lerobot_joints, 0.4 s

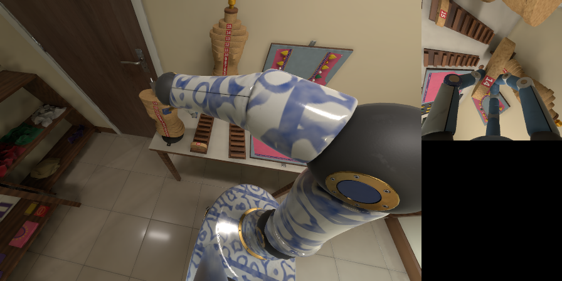R joints -30 7 37 107 -50 55 80, 393 365 346, 66 8 -75, 73 17 66, 12, tips 0 -21 147, 6 9 142, -5 9 142. Torso joints 492. Base. Camera 5 174 742, 50 18 -84, 33 -94 0
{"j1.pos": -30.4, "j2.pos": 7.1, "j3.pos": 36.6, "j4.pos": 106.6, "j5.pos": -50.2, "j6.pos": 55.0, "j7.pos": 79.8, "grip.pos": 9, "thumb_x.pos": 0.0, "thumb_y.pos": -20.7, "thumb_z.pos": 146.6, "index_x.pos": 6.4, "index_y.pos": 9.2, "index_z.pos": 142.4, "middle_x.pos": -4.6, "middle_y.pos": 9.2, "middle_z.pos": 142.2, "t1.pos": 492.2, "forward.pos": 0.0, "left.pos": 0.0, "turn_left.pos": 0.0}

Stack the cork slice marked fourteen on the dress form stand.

{"j1.pos": -42.2, "j2.pos": 13.0, "j3.pos": 38.0, "j4.pos": 99.0, "j5.pos": -72.2, "j6.pos": 66.4, "j7.pos": 96.8, "grip.pos": 0, "thumb_x.pos": 0.0, "thumb_y.pos": 6.1, "thumb_z.pos": 132.0, "index_x.pos": -12.0, "index_y.pos": -7.6, "index_z.pos": 125.6, "middle_x.pos": 14.2, "middle_y.pos": -8.6, "middle_z.pos": 124.7, "t1.pos": 492.2, "forward.pos": 0.1, "left.pos": 0.1, "turn_left.pos": 0.0}
